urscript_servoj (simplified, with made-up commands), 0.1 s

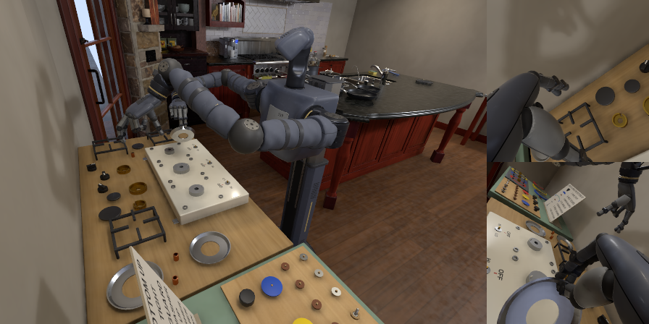R joints 63 95 -67 111 155 -57 -79, 404 -306 201, 15 46 -88, 27 83 48, 0, tips 16 39 124, 24 51 125, 6 53 125, -10 43 56, -22 41 51. L joints 95 4 -67 73 53 -98 60, 617 -47 299, 0 0 -100, -100 0 0, 96, tips 15 12 123, 24 -105 124, 6 -106 125, -10 -40 66, -22 -39 60. Torso joints 672. Base. Camera 720 749 645, -45 -74 -50, -87 50 5
right: servoj([1.0954, 1.6645, -1.1682, 1.9414, 2.7055, -0.9995, -1.3849])
right: rq_move(255)
right: set_thumb([0.016, 0.039, 0.124])
right: set_index([0.024, 0.051, 0.125])
right: set_middle([0.006, 0.053, 0.125])
right: set_ring([-0.010, 0.043, 0.056])
right: set_little([-0.022, 0.041, 0.051])
left: servoj([1.6569, 0.0615, -1.1694, 1.2727, 0.9269, -1.7050, 1.0510])
left: rq_move(0)
left: set_thumb([0.015, 0.012, 0.123])
left: set_index([0.024, -0.105, 0.124])
left: set_middle([0.006, -0.106, 0.125])
left: set_ring([-0.010, -0.040, 0.066])
left: set_little([-0.022, -0.039, 0.060])
set_torso([0.672])
set_base([0.000, 0.000, 0.0000])

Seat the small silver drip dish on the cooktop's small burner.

right: servoj([1.0926, 1.6460, -1.1690, 1.9166, 2.7003, -1.0085, -1.3847])
right: set_thumb([0.019, 0.056, 0.117])
right: set_index([0.022, 0.043, 0.122])
right: set_middle([0.006, 0.048, 0.122])
right: set_ring([-0.010, 0.042, 0.056])
right: set_little([-0.021, 0.041, 0.052])
left: servoj([1.6552, 0.0472, -1.1738, 1.2376, 0.9243, -1.6893, 1.0362])
left: set_index([0.024, -0.106, 0.124])
left: set_middle([0.005, -0.106, 0.125])
left: set_little([-0.021, -0.039, 0.061])
set_base([0.034, -0.001, -0.0525])
